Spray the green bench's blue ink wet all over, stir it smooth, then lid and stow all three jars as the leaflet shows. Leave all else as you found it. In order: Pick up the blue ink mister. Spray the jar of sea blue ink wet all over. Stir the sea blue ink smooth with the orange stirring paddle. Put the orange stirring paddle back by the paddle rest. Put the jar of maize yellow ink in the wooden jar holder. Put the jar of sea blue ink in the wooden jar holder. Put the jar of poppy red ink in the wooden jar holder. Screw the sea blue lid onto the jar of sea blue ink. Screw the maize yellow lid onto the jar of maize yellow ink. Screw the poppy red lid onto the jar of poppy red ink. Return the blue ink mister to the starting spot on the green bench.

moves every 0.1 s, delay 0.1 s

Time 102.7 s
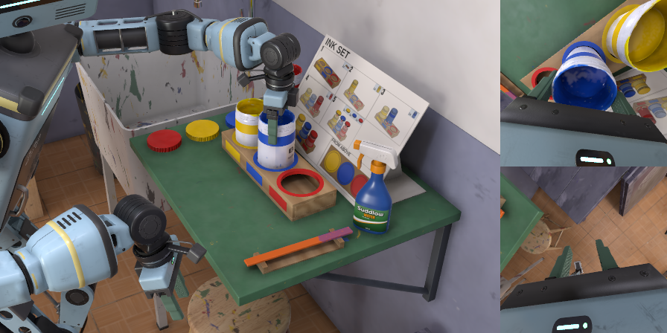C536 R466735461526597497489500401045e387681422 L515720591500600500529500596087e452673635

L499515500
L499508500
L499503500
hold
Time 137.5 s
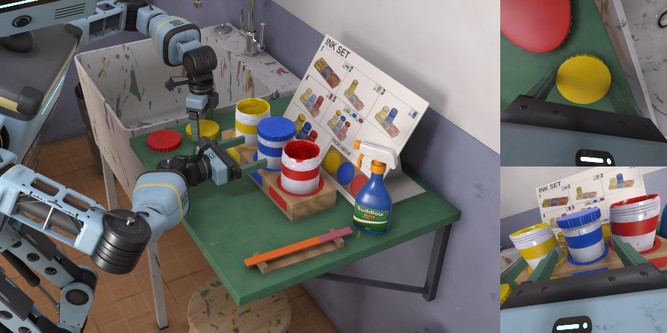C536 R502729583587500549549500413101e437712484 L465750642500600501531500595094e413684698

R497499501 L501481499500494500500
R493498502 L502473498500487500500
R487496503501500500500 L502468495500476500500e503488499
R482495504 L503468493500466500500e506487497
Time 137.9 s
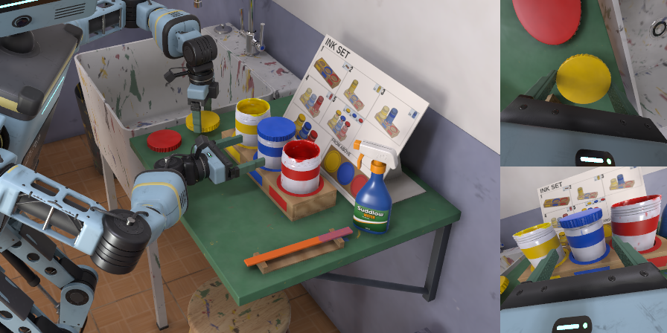C536 R500728584587500549549500413101e437712484 L465741642500600500517500599094e413682698

R479493504501500499500 L505468492501459500500e508489496
R476493505501501499500 L505468492501454500500e509490494
R475492506502501500500 L506467491500453500500e509490494
R474492509 L506466490500453499500e510486492
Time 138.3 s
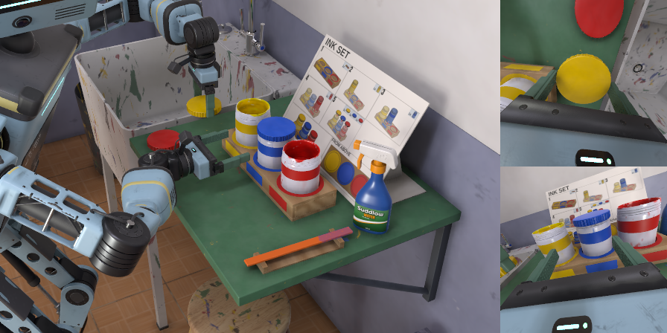C536 R491725586588498548548502412101e436713484 L467727638500600501455499589094e416677697

R474495512501500500500 L506465490501453500500
R475492517 L508461488500453500500
R476499524 L511466486500453500500
R479498530 L517467483501454499500
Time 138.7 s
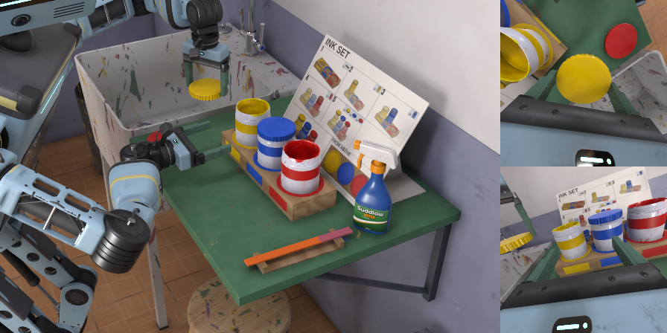C536 R480722592588497548548503412101e436716488 L470711634499600500408499539094e421671693

R486501532 L527476478501457500500e525483474
R496504530499500500500 L537487474500461500500
R511507524498500500500 L545500474500467499500
R524509517498499501500 L548510477501473499500
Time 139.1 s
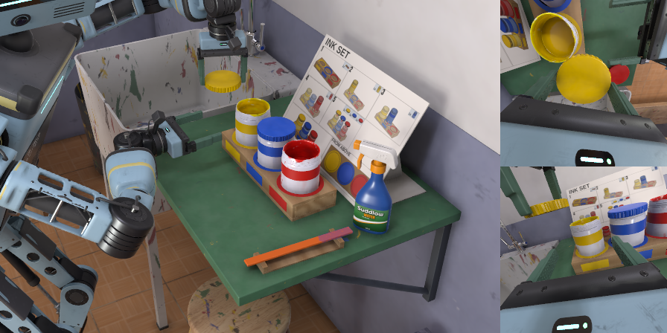C536 R475723606588498548548502412101e435719502 L483702624499600500402499478094e432665682

R527509511498499501500e506492509 L541518483501481499500
R524508505 L531521489500488499500
R515504503499500500500 L518517496500494499500
R506501501 L507511499e502500496
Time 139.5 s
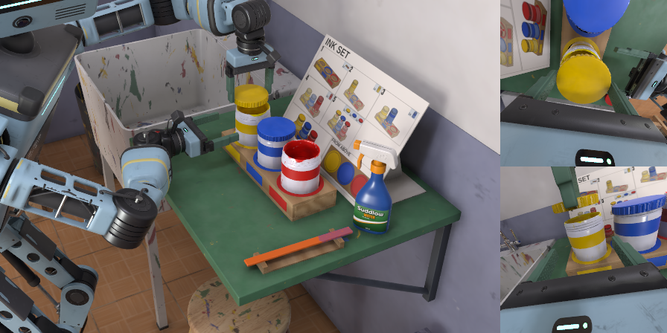C536 R486727609588499548548500412101e437717507 L499709617499600500411499454094e442667668

R501500500 L502506500500500499500e500499500
hold
hold
hold
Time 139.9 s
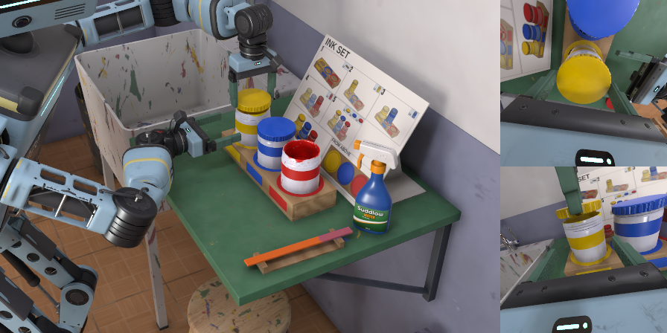C536 R487727610588500548548500412101e437716507 L500712617500600500412500453094e442667667

R504502500 L500501500
R508503501 L500502500
R516504505 L501504499
R523504510 L501506499
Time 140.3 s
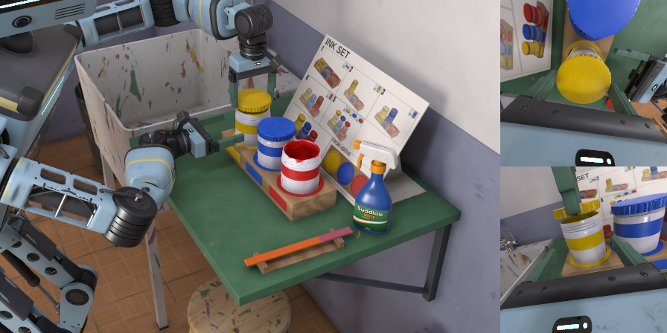C536 R489728610588500548548500412101e437716508 L500712617500600500412500453094e442667667

R528503514 L500508500
R529501516 L500508500
R526500515 L500508500
R521499512 L500508500
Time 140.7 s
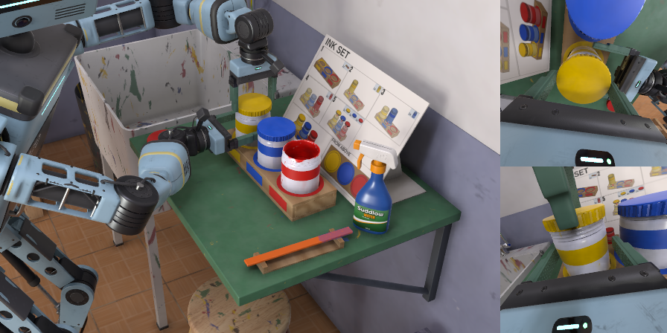C536 R501729616588500548548500412101e437715515 L500715617500600500412500453094e443669667

R513500508 L500507500
R507500504 L500505500
hold
hold
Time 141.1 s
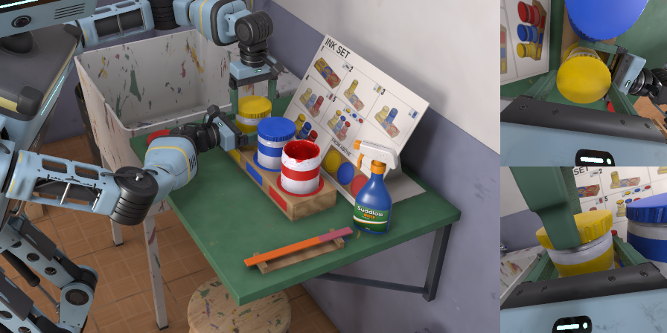C536 R506729619588500548548500412101e436713520 L500716617500600500412500453094e443670667

hold
R501500500500500501460 L500504500
R501500500500500501460 L500502500
R500500500500500500460
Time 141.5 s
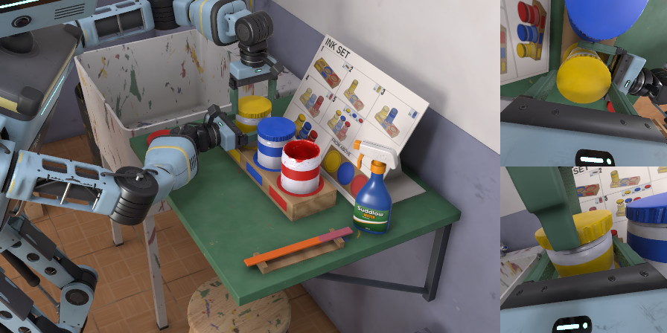C536 R506729619588500548548500412089e436713520 L500716617500600500412500453094e443670667

R501500500500500500490 L500502500500503500500
R501500500499500500490 L500502500500521500500
R501500500500500500490 L500502500500541500500
L500502500500550500500e500500500
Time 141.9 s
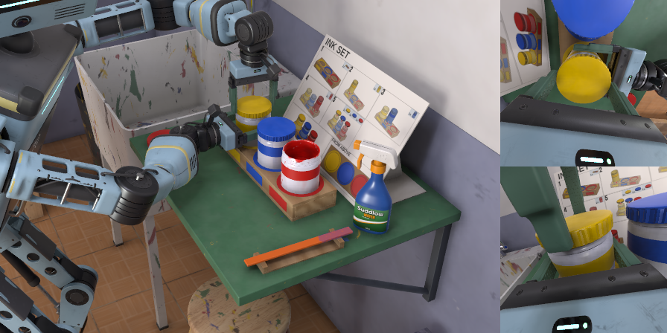C536 R506729619588501548548500412088e436713520 L500716617500600500404500473094e443670667

L500502500500551500500
L500503500499552501500
L500503500499552501500e500500500
L500503500500552501500
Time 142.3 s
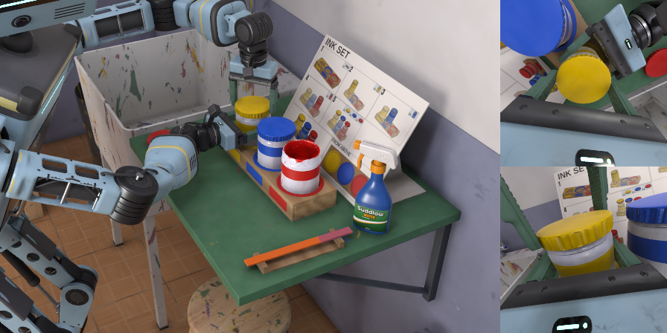C536 R506729619588501548548500412088e436713521 L500717617500600500412500547094e443670667

L500503500500552501500
L500502500499551501500
L500502500499551501500e500501500
L500502500500552501500
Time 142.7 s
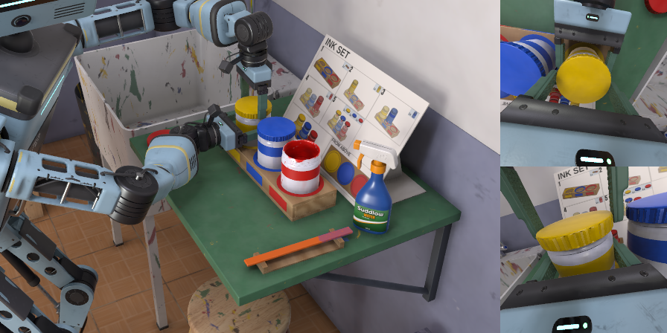C536 R506729619588501548548500412088e436713521 L500717617500600500468500595094e443671667

L500503500500552501500
R500500500 L499503500500551501500
L499502500500551501500e499500501
L499503500499552501500
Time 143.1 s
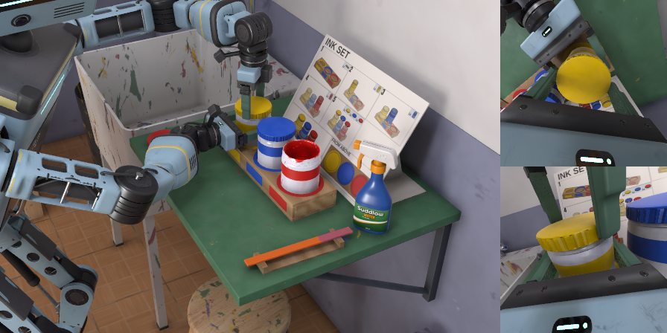C536 R506729619588501548548500412088e436712521 L500717617501600500543499590094e443671667

L499503500500552501500
L499503500500551501500e501500499
L499503500500551502500
L499503500500552502500
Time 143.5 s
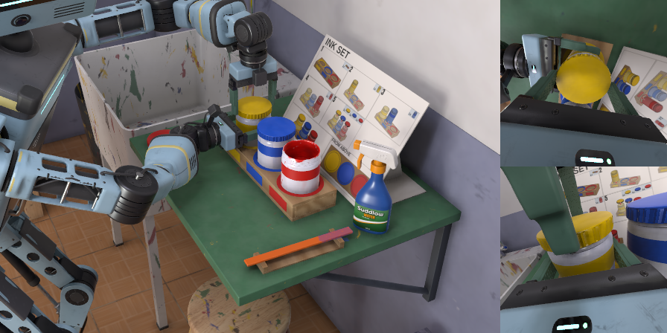C536 R506729619588501548548500412088e436712521 L500717617501600500593499535094e442671667

L499503500500552502500
L499503500500551502500e501500499
L499503500500551502500
L499503500500552502500
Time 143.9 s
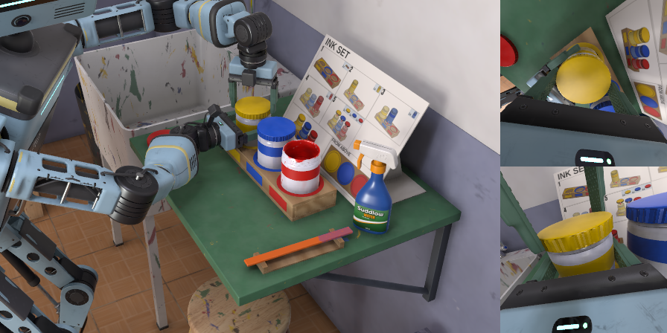C536 R507729619588501548548500412088e436713521 L500717617501600500592499461094e442672667

L499503500500552502500
L499503500500552502500e501499498
L499503500501549502500
L499502500501532502500
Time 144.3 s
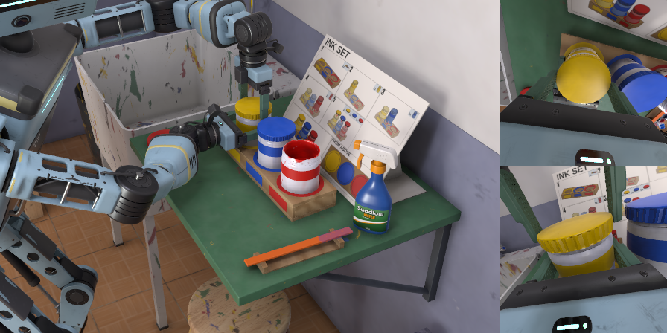C536 R507729619588501547547500412088e436713521 L501717617501600499541499409094e442672668

L499502501501514501500
hold
hold
R499500501501495500513 L499502501501505501513
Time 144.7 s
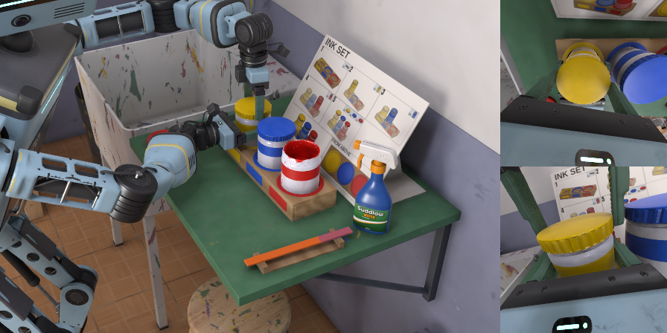C536 R507729618590501545545499410088e436713522 L501717616500600499527499404092e443672667

hold
hold
hold
hold
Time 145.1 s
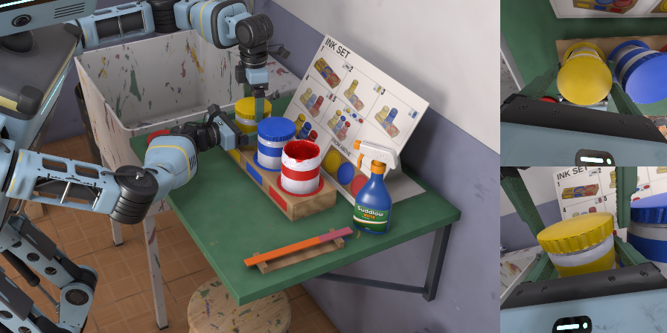C536 R506729619588501548548500412101e436713521 L500718617499600500523500403105e443672667

hold
R494501497 L500493500
R483500490 L500480500
R472499484 L500472500
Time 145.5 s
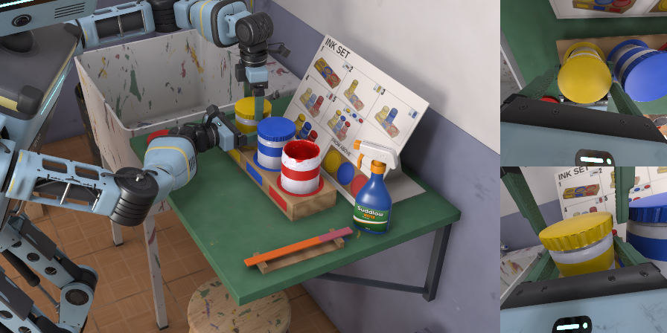C536 R505729618587501548548500413101e436713520 L500716617500600500522500403105e443672667

R467497481e503505473 L499471499
R469491482e504500476 L499478500
R475481486 L500487500
R484468491 L501494500
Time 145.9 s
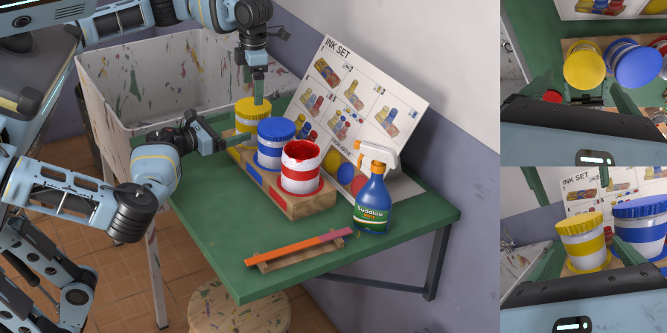C536 R491726610587500549549500413101e437715509 L500705617500600500522500403105e443667666

R492457495499500500500
R497450499
R499450500
R499458501
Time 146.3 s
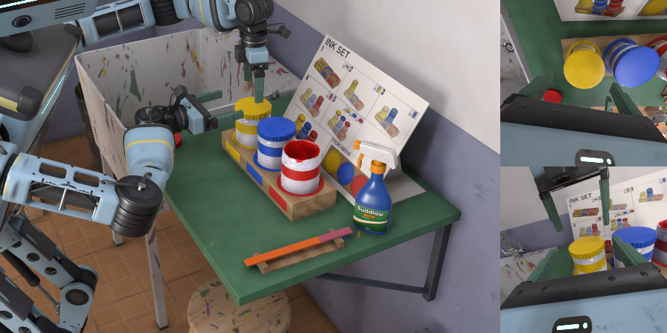C536 R488707609587501548548500413101e441708505 L500704617500600500522500403105e443666665

R500471500
R500484500
hold
hold
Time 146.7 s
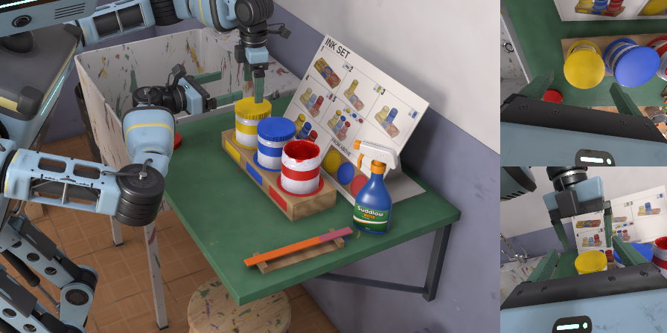C536 R488696609588501548548500412101e443701506 L500704617500600500522500403105e443666665

hold
B500499501
B502495503
B504490506
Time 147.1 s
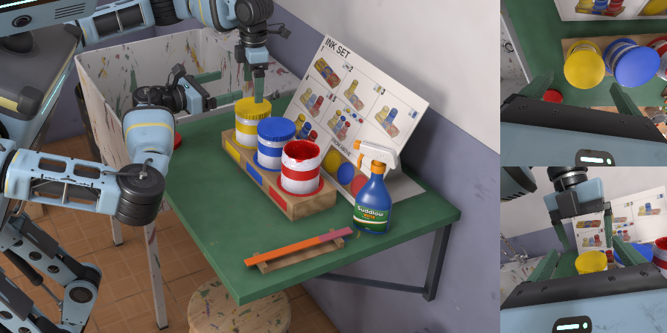C536 R488696609587501549549500413101e443701506 L500704617500600500523500403105e443666665

B505485510
B507481513
B509477515
B510473517
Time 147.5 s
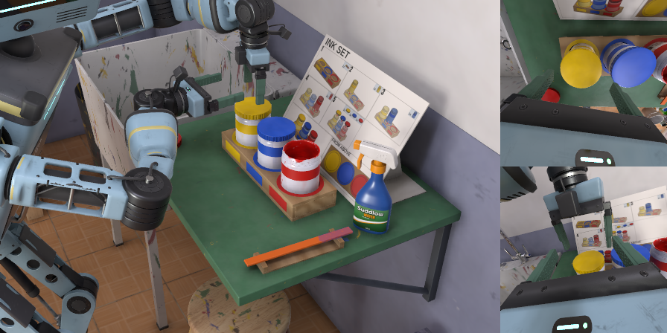C536 R489696606586501551551500414101e447701502 L501704614500600500526500403105e442666662

B511470520
B512467522
B513465523
L500500500 B514464524
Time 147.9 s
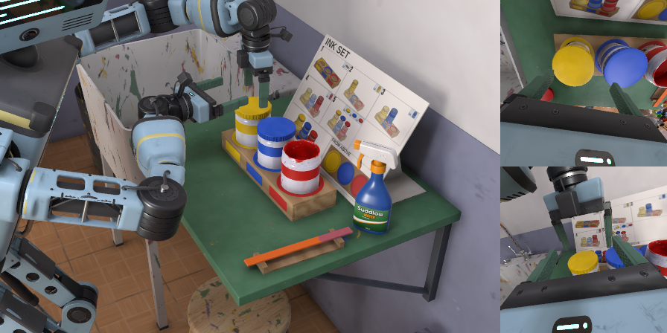C536 R491696601583501556556500417101e455701495 L502704610500600500532500405105e441666654

B514463524
B514463524
B514464524
B514466523
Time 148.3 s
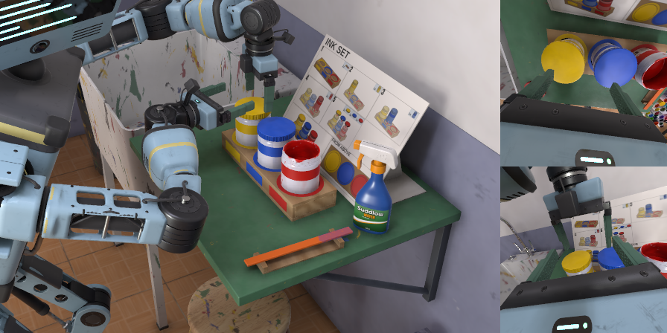C536 R493696594578501562562500422101e465701486 L504704604500600500538500408105e440666644

B512468521
B511470520
B510473518
B509477515
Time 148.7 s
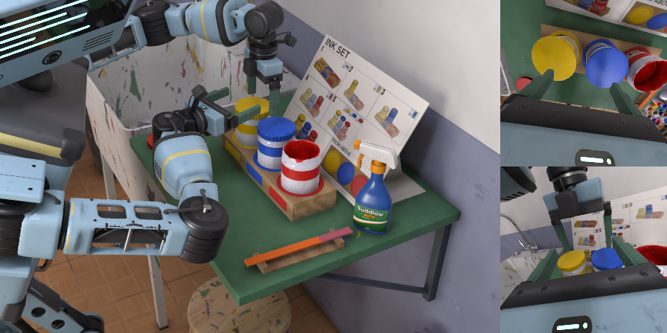C536 R496696590574501567567500426101e475701480 L506704600500600500544500410105e439666635

R500500501 B507482512
B505487509
B503491506
hold
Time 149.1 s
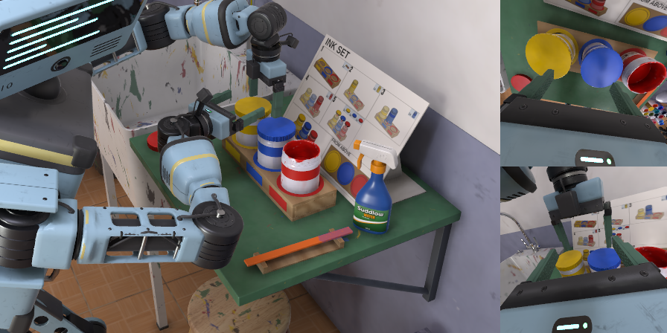C536 R498696587572501570570500428101e481701476 L507704598499600500547501412105e439666630

hold
hold
hold
hold
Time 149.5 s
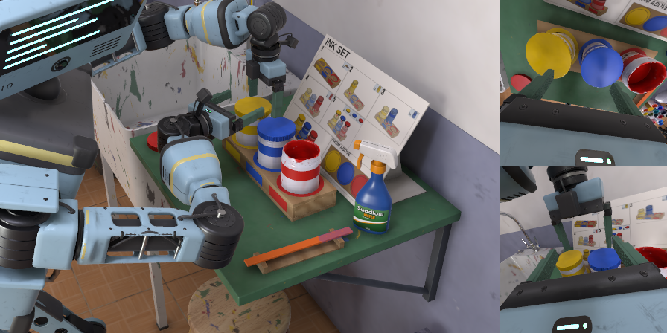C536 R498696587572501570570500428101e482701476 L507704598499600500547500412105e439666630

hold
hold
hold
R501499497 L493500503500496500500
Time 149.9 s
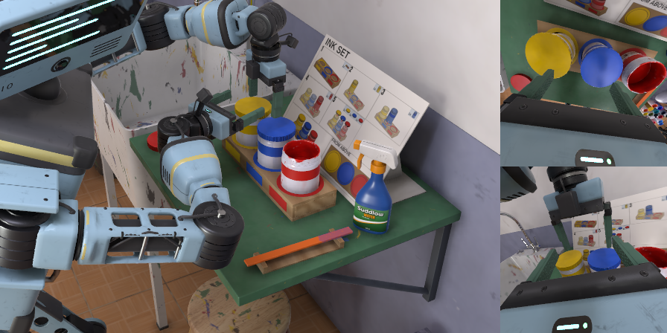C536 R498696587572501570570500428101e482701476 L507704598499600500547500412105e439666630

R502498493 L484500507500492500500
R503496487 L470500514500485500500
R504495483 L458500519500479500505
R505494480 L451499523500475500500
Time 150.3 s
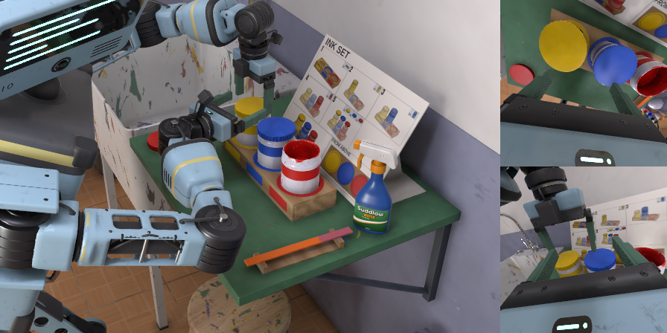C536 R499695583572501570570500428101e483700473 L498704602500600500562500421105e434667635

R506494478 L448499524500473500500e453501531
R507494477 L447500524500472501500
R506494477 L447502524500472501500
R506494478 L449508524500472501500
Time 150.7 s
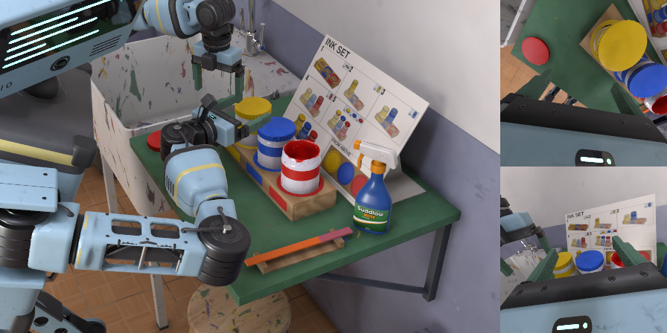C536 R501692573572501570570500428101e485699464 L476704612500600500588500452110e414668649

R506493478 L453514522500472500500
R507494477 L458525520500472500500
R507494477 L462535517500472501500
R506494477 L467543515500472501500
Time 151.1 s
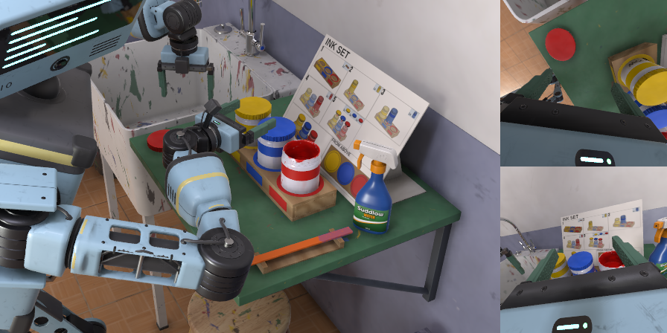C536 R504689563572501570570500428101e487697453 L456712622501600500600499492110e391672656

R506494478 L471547514500472500500
R506494479 L472546513500474500500
R506494481 L475542512500477500500
R504496486 L482531508500483500500
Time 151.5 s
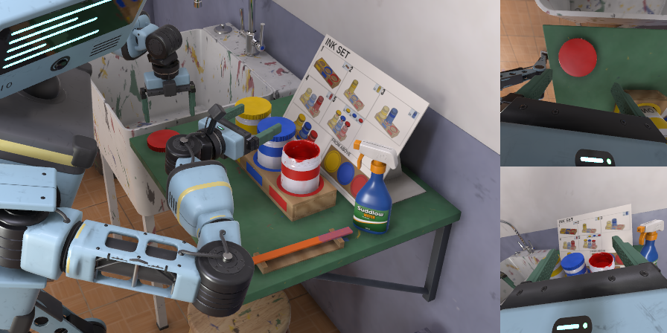C536 R506687554572501570570500428101e487695443 L444732627500600500595500532110e374676657

R503498491 L488520505500489501500
L495509503500495500500
R501500499 L498503501500498500500
hold
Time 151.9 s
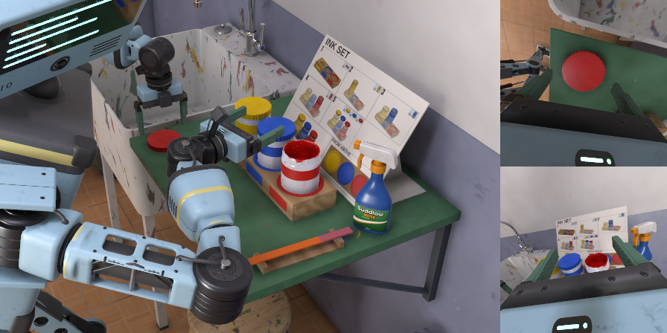C536 R507686551572501570570500428101e486694438 L439740629500600500589500545110e367677657

hold
L501503500
L501507500500501500500
R500500500 L500514500
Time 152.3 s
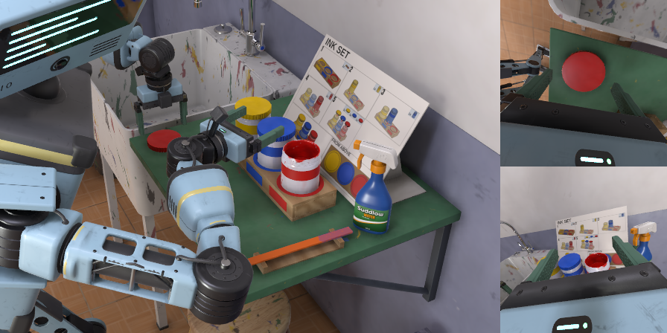C536 R507686551572501570570500428101e486694438 L439741629500600500589500545110e367677657

L500520500
L501521500501500500500
L500518500
L500512500
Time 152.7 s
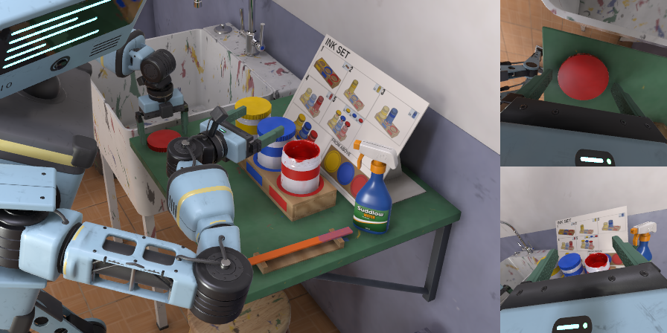C536 R507686551572501570570500428101e486694438 L440749629500600500589500545110e369678657

L500507500
hold
hold
L500500500500500500460
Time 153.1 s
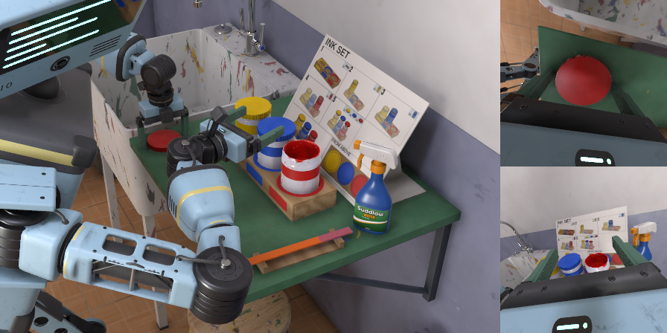C536 R507686551572501570570500428101e486694438 L440751629500600501589500545110e370679657

L500500500500500500460
L500500500500500500460
L500500500500500500490
L500500500500500500490
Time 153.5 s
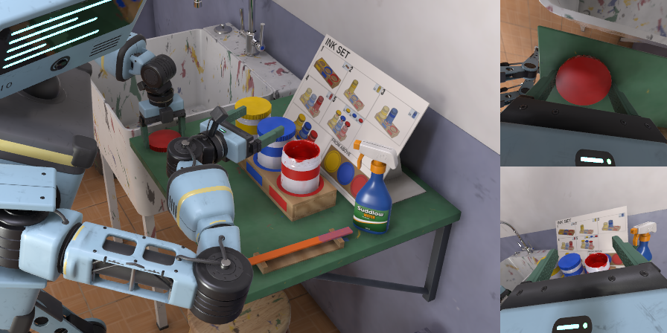C536 R507686551572501570570500428101e486694438 L440751629500600501589500545092e370679657

L500500500500500500490
hold
hold
hold
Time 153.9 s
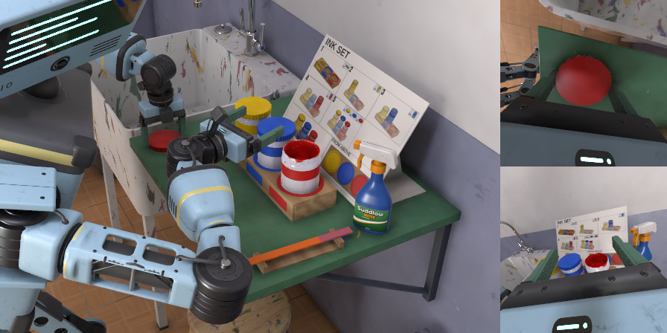C536 R507686551572501570570500428101e486694438 L440751629500600501589500545092e370679657

hold
L500495500
L501489500500499500500
R501502500 L504477497500494500500
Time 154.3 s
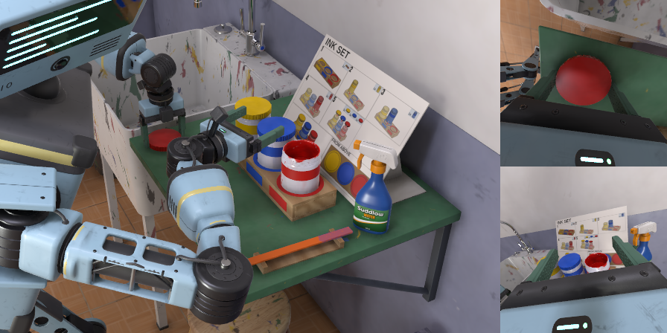C536 R507686551572501570570500428101e486694438 L440750629500600501589500545092e370679657

R501506501500501500500 L509466494500488500500
R502511502500502500500 L515456489500478500500
R503515503500503500500 L521450485500468500500
R504518504500503500500 L525448482500462500500e533491502
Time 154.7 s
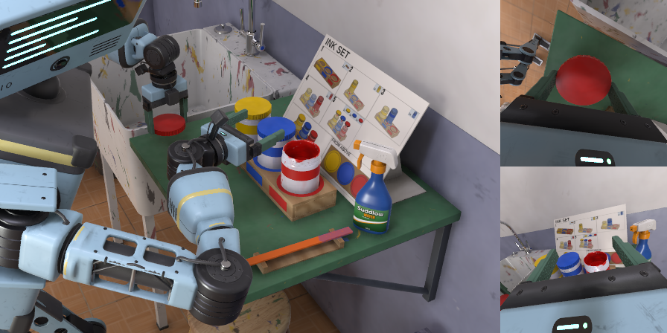C536 R508689551573501568568500427101e486696439 L444734626500600501575499566092e372677657

R504519505500503500500e499510509 L527447481500459500500
R504519504500504500500 L530446480500456500500
R503518504500504500500 L531451478500455501500
R503520505500504500500 L535461475500455501500
